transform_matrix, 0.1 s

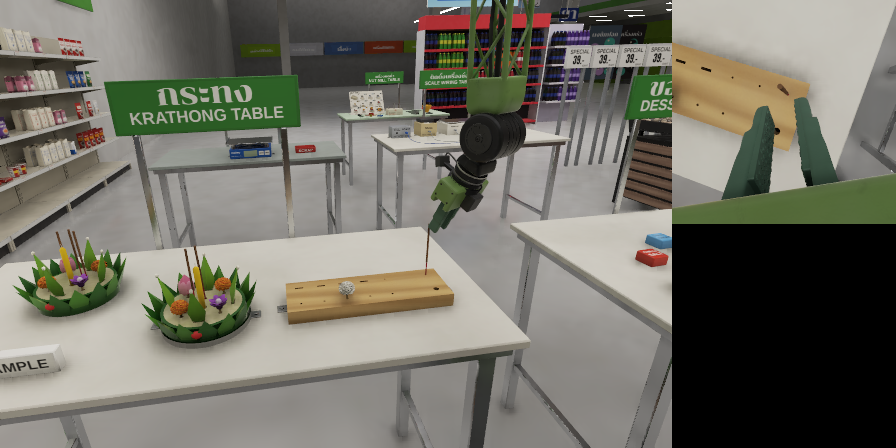R 678 -170 153, 45 -9 -89, -20 -98 0, 21. Base. Camera 327 597 490, 60 -71 -36, -77 -63 -3
matrix: 0.872 -0.202 0.446 0.678 -0.179 -0.979 -0.093 -0.170 0.455 0.001 -0.890 0.153; gripper: 0.021
base: 0.000 0.000 0.000

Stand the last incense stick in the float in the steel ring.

matrix: 0.872 -0.202 0.445 0.685 -0.179 -0.979 -0.094 -0.171 0.455 0.002 -0.891 0.142
